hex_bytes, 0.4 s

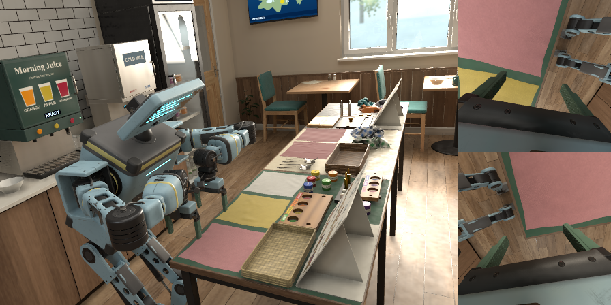R -241 675 1123, 0 100 0, 89 0 -45, 110. L -149 674 1301, -1 100 0, -89 -1 46, 110. Base. Camera 769, -4 33 94, 99 12 0

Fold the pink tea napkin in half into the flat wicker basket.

7FC7F098881C7FF8005647FF7F09848037FA807561800800800
